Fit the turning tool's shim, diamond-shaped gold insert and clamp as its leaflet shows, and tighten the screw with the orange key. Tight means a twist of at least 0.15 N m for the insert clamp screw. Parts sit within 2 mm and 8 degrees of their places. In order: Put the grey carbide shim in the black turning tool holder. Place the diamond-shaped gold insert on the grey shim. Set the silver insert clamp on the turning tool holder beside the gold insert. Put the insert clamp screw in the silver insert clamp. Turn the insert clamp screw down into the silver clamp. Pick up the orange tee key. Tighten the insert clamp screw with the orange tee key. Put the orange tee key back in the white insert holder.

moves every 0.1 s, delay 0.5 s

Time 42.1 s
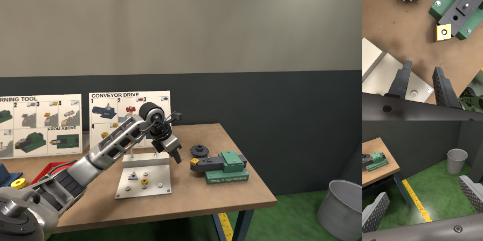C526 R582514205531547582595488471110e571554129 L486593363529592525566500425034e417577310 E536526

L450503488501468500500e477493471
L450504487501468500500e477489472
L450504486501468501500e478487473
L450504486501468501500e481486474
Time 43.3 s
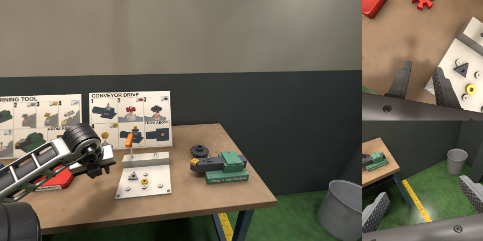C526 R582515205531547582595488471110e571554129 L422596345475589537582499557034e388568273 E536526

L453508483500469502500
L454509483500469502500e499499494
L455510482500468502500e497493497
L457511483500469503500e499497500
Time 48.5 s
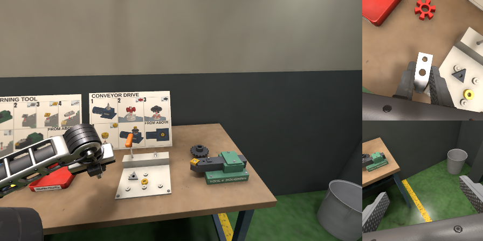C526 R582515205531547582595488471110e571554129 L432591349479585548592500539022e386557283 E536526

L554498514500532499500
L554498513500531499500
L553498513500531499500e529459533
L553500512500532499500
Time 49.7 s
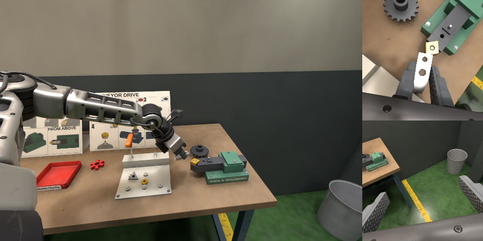C526 R582515205532547582595488471110e571554129 L503590366546586524547500412022e420515325 E536526

hold
L500500500500500500500
hold
hold
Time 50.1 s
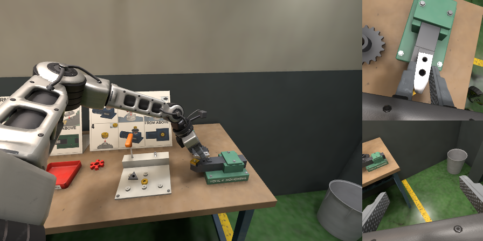C526 R582514205531547582595488471110e571553129 L519593369552585507515499401022e435517331 E536526

hold
L499501500e502497500
L499503500e503497500
L500504500499500500500e504497500
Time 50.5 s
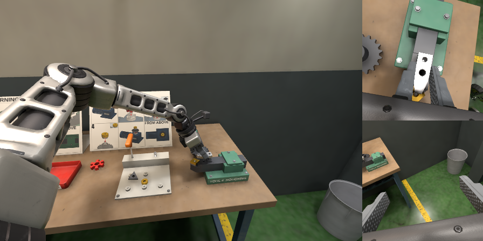C526 R582514205531547582595488471110e571554129 L520594370552585506512500401022e436517331 E536526

L500505500e504500501
L500505500e504500501
L500506500e505499501
L500505500e504499501
L500503500
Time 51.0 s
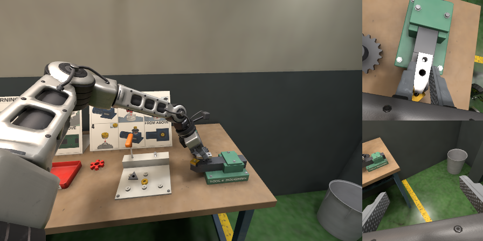C526 R582515205531547582595488471110e571554129 L520594370552585506512500401022e436516331 E536526

L499502500
hold
hold
L500501500500500500515
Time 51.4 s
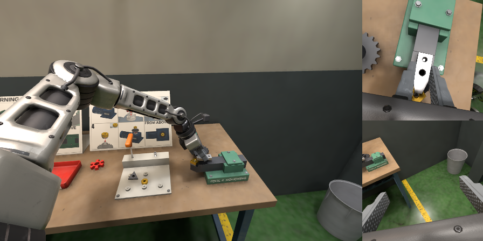C526 R582514205531547582595488471110e571554129 L520597370552585505512499401022e438516331 E536526

L500501500500500500508
hold
hold
hold
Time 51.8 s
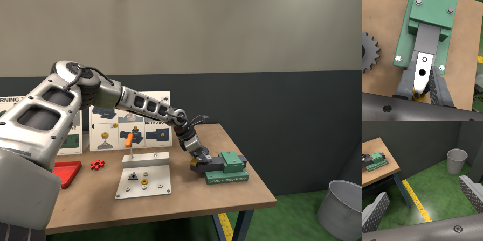C526 R582515205531547582595488471110e571554129 L520598370552585506512499401022e438516332 E536526

hold
L500497500
L500494500
L497490501500498502500
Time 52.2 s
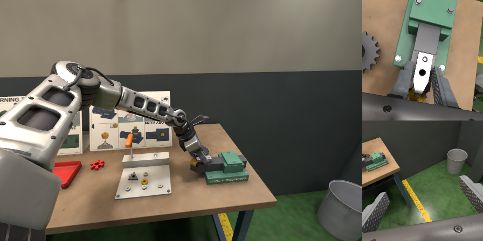C526 R582515205531547582595488471110e571554129 L520598370552585506512499401030e438517332 E536526

L493486503499495503500
L487484505499491504500
L480486507499488506503
L474490509498486508500
L471494511497484509500
L469497511497484508495
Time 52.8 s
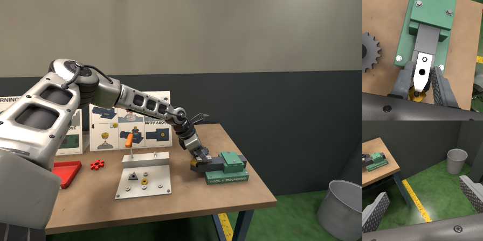C526 R582515205531547582595488471110e571554129 L519596370551586506514499401030e438514331 E536526

L468500511497484508500
L468502511496484508500
L469502510495484508500
L469503510495484508500
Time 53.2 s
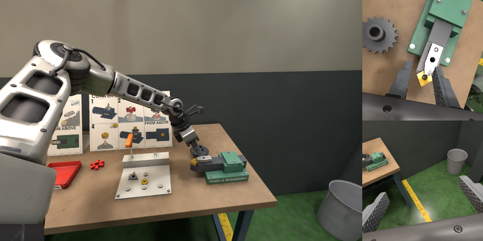C526 R582515205531547582595488471110e571554129 L509590374540591513534499406033e437504327 E536526

L469504510495484507500
L469506509494484506500
L469508509494484506500
L471510509494484506500
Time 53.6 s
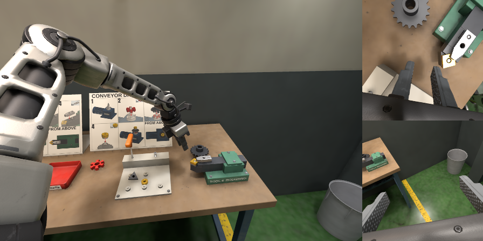C526 R582515205531547582595488471110e571554129 L497589378527595516553499415028e437501326 E536526

L473512508493484506500
L477513506493485505500
L481514504494487504500
L488512503496491503500
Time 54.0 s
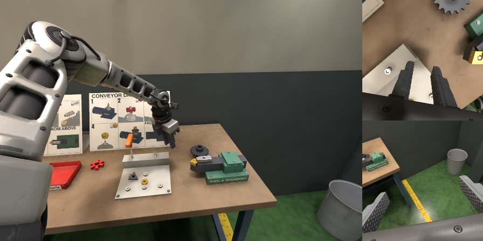C526 R582515205531547582595488471110e571554129 L481592382512599512575499434028e438501326 E536526

L494509502498495501500
hold
L499501500500499500500
hold
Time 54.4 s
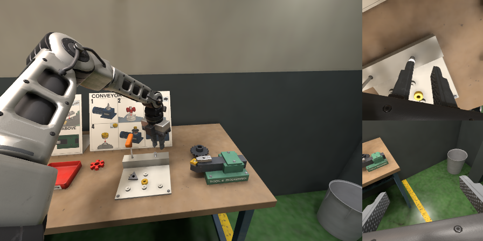C526 R582515205531547582595488471110e571554129 L470597386502600503589500454028e440506329 E536526

L500500500
hold
R500500499 L498500500 B500500498
R500500498 L496500499 B500500494
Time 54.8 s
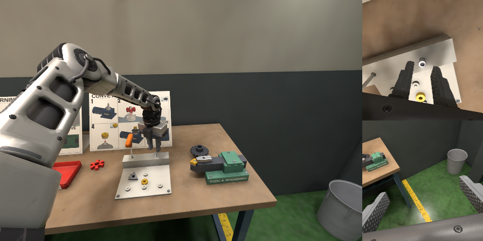C526 R582515205531547582595488471110e571554129 L467600386500600500592500460028e441508330 E536526

R499500497500501500500 L494500499500499500500 B500500491
R499500496500502500500 L493500499 B500500487
R499500495500502500500 L490500498500498500500 B500500484
R500500495 L487500498500497500500 B500500482
R500500496500501500500 L483500498500497500500 B500500481
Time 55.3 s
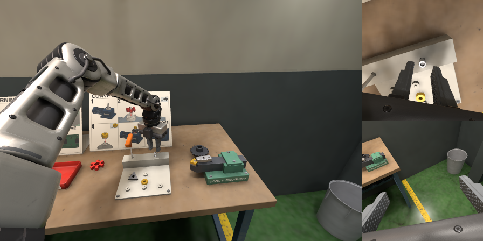C526 R582515205531547582595488471110e571554129 L467600386500600500592500460028e441508330 E536526

R500500498 L480500497500497501500 B500500480
R499500498500501500500 L479500496500497500500 B500500479
L479500495500496500500 B500500479
L479500495500496500500 B500500481
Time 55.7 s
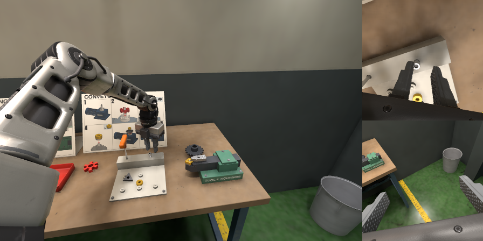C526 R582515203533547582594488468110e569555128 L463600385500600500593500463028e438508329 E536526

R501500501 L479500495500496500500 B500500483
R501500502500499500500 L479500494499497500500 B500500485
R500500503 L482500495499497500500 B500500488
R500500504500499500500 L485500496500497500500 B500500492
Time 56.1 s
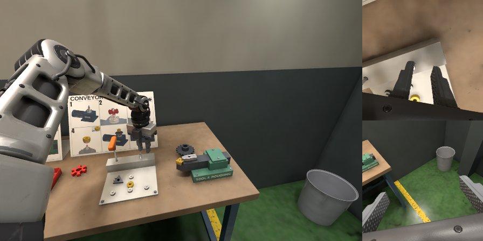C526 R582515201534547581594488467110e568555128 L454600384500600500594500467028e432507327 E536526

R501500505500499500500 L487500496 B500500495
R501500505500498500500 L489500497500498500500
R501500504 L492500498
R501500503500499500500 L494500498500499501500
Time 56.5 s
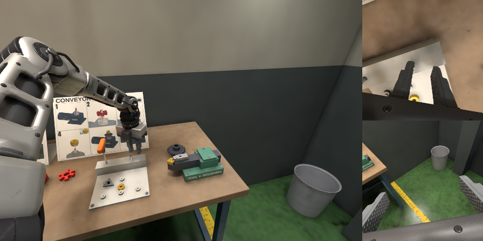C526 R582515202534547582594488468110e569555128 L445600381500600500596500472028e425506324 E536526

R500500502
L499500500
hold
hold
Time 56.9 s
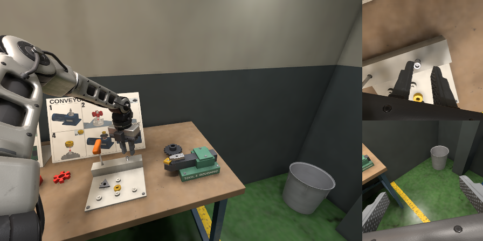C526 R582515204532547582595488470110e570554129 L440600380501600500597500476028e422506322 E536526

L500502500
L500504500
L500507500
L500509501
L500509501
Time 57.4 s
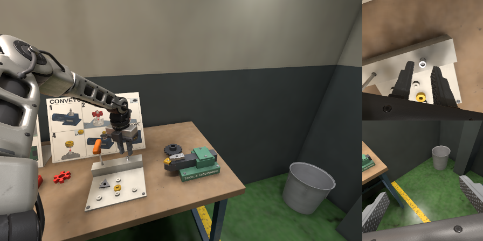C526 R582515205532547582595488470110e570554129 L438600380500600500597500476028e421505322 E536526

L500508500
L500505500
L500503500
hold
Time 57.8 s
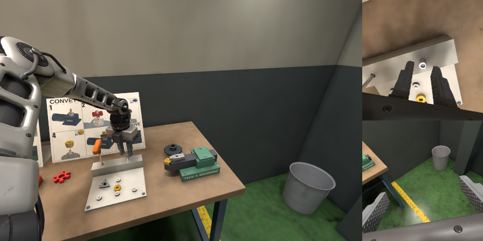C526 R582515205532547582595488470110e570554129 L438603379500600500597500476028e422507323 E536526

hold
hold
L500500500500500500480
hold
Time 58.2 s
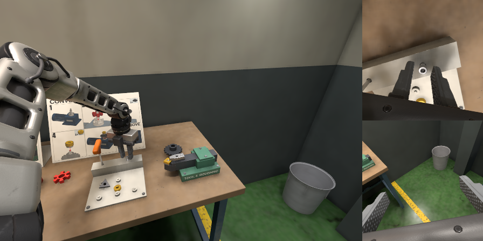C526 R582515205532547582595488470110e570554129 L438605380500600500597500476028e422508323 E536526

hold
hold
hold
hold
L500498500
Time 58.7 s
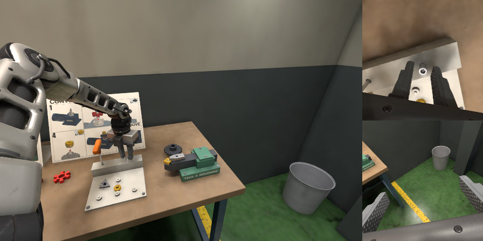C526 R582515205532547582595488470110e570554129 L438606380500600500597500476014e422508323 E536526

L500495500
L501490500
L501485500500498500500
L502481500500493500500
L504479499500488500500
L509478498500481500500
L515478497499475500500
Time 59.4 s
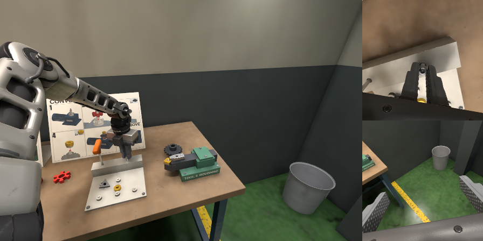C526 R582515205532547582595488470110e570554129 L438604380500600500597500476012e422507323 E536526

L520481497499473500500
L523484497500472500500
L526487496500471500500e514489499
L527489496500471500500e506496500
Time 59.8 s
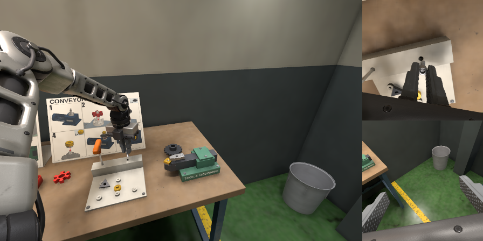C526 R582515205532547582595488470110e570554129 L440596379500600500600500490012e423501320 E536526

L528492496500471500500e503500501
L528494496500471499500e503503503
L529495496499471499500e504504504
L529496496500471500500e505505505
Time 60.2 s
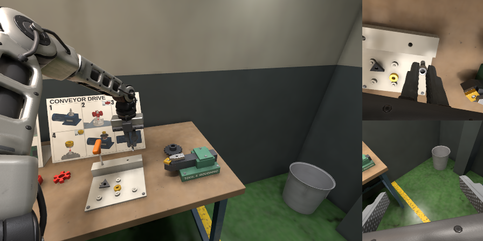C526 R582515205532547582595488470110e570554129 L449587378500600500595500532012e430494320 E536526

L529498496500471500500e507505505
L529499496500470499500e510503505
L529500496500470500500e510505506
L529501496500471500500e509509508
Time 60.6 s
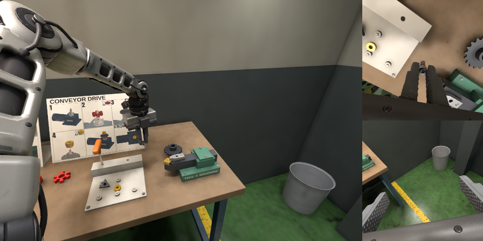C526 R582515205532547582595488470110e570554129 L461584376500600500572500570012e432495321 E536526

L528504496500471499500e513507507
L527506496500471499500e520501505
L524508497500473500500e520502505
L520510497500477500500e514506506
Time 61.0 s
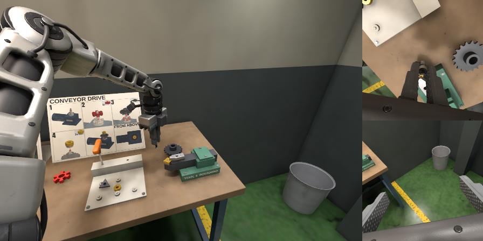C526 R582515205532547582595488470110e570554129 L474583375500600500534500594012e436497323 E536526

L513510498500483500500e508506504
L507507499500489499500
hold
L500501500500499500500
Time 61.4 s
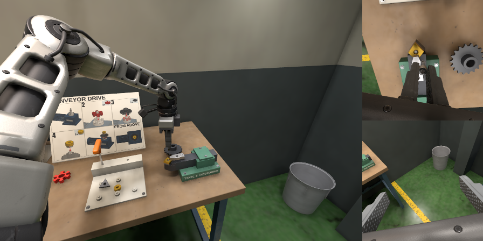C526 R582515205532547582595488470110e571554129 L485585373500600500496500600012e441498325 E536526

L500500500
hold
hold
L500501500
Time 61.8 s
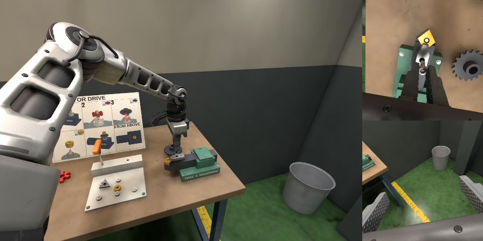C526 R582515205532547582595488470110e570554129 L492589372501600500468500595012e446501327 E536526

L500502500
L500504500
L500505499
L500507499
L500509500
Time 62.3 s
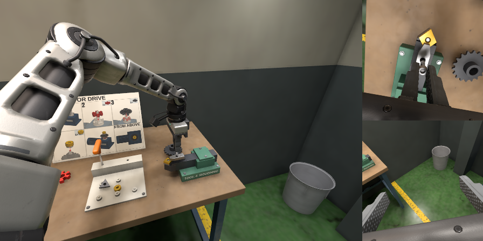C526 R582515205532547582595488470110e570554129 L492589372500600500468500595012e446501327 E536526

L500508501
L500507500
L500506500
L500504500
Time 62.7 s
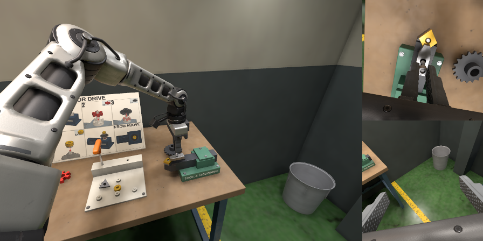C526 R582515205532547582595488470110e570554129 L492591372500600500468500595012e446501327 E536526

L500502500
L500502500
hold
hold
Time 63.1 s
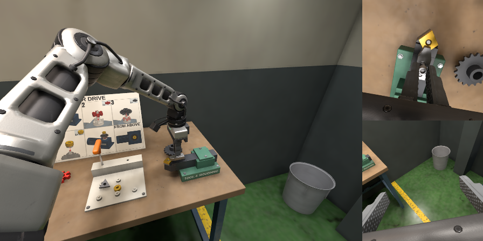C526 R582515205532547582595488470110e570554129 L492594372500600500468500595012e447503328 E536526

hold
L500501499500516500500
L500501499500533500500
L500501499500544500500
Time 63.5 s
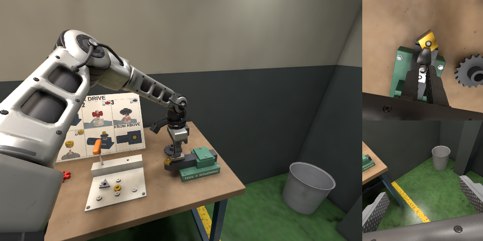C526 R582515205532547582595488470110e570554129 L492595372500600500468500595012e448503328 E536526

L500501499500551500500e490510503
L500501500500554500500
L500501500500555500500
L500501500500555500500
L500501500500555500500e492510502
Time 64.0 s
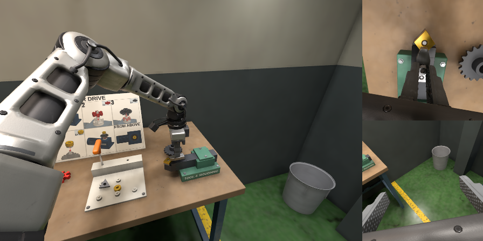C526 R582515205532547582595488470110e570554129 L492595372500600500500500600012e446505329 E536526

L500501500500554500500
L500501500500554500500
L500501500500554500500
L500501500500554500500
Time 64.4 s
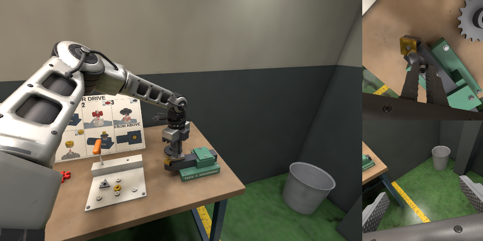C526 R582515205532547582595488470110e570554129 L492595372500600500574500567012e443509330 E536526

L500501500500555500500
L500501500500555500500
L500501500500554500500e502498500
L500501500500554500500
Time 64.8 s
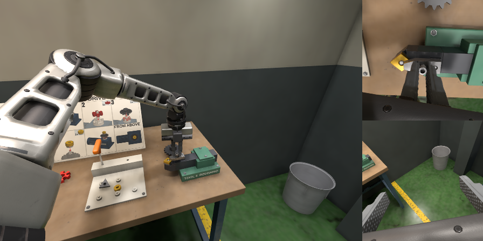C526 R582515205532547582595488470110e570554129 L492595372500600500600500491012e440512331 E536526

L500501500500554500500
L501501500500554500500e502498500
L500501500500555500500
L500501499500555500500
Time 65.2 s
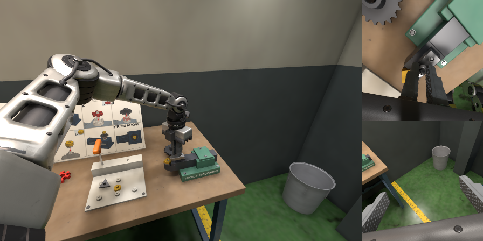C526 R582515205532547582595488470110e570554129 L492595372500600500560500420012e440513331 E536526

L500501499500554500500e501499500
L500501499500554500500
L501501499500554500500
L500501499500555500500e501499500
